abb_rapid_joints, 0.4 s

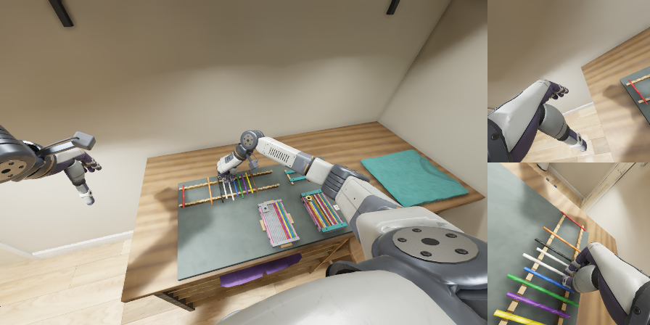R joints 46 37 -50 79 83 -68 -51, 579 -173 838, 0 0 -100, 25 97 0, 0, tips 15 37 125, 16 53 126, 6 44 74, -10 40 65, -21 39 59. L joints 89 55 -80 118 61 -82 64, 545 201 1069, 0 0 -100, -100 0 0, 96, tips 15 12 123, 21 -106 124, 4 -106 125, -13 -107 122, -28 -104 102. Torso joints 717. Base. Camera 123 -34 1430, 64 -30 -71, -42 -91 0
T_ROB_R: MoveAbsJ [46.2,37.4,-50.0,79.4,83.3,-67.6,-51.4], vmax, fine, tool0;
T_ROB_R: g_MoveTo 0.0;
T_ROB_R: Set_thumb [14.6,36.6,125.3];
T_ROB_R: Set_index [16.3,53.3,126.0];
T_ROB_R: Set_middle [6.4,43.7,73.8];
T_ROB_R: Set_ring [-9.8,39.9,65.5];
T_ROB_R: Set_little [-21.4,38.9,59.1];
T_ROB_L: MoveAbsJ [88.5,54.5,-79.6,118.1,60.5,-81.7,63.8], vmax, fine, tool0;
T_ROB_L: g_MoveTo 96.0;
T_ROB_L: Set_thumb [15.1,12.0,123.1];
T_ROB_L: Set_index [21.1,-105.6,124.2];
T_ROB_L: Set_middle [4.0,-106.2,125.3];
T_ROB_L: Set_ring [-12.5,-106.9,121.5];
T_ROB_L: Set_little [-28.1,-104.4,102.2];
Set_torso [716.9];
Set_base [0.0,0.0,0.0];

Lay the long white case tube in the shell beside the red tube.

T_ROB_R: MoveAbsJ [46.4,37.5,-49.9,79.8,83.4,-67.9,-51.0], vmax, fine, tool0;
T_ROB_R: Set_thumb [14.9,41.3,124.5];
T_ROB_R: Set_index [16.5,52.4,125.6];
T_ROB_R: Set_middle [6.4,43.7,71.4];
T_ROB_R: Set_ring [-9.8,40.4,64.4];
T_ROB_R: Set_little [-21.3,39.9,57.4];
Set_base [0.0,-0.1,0.0];
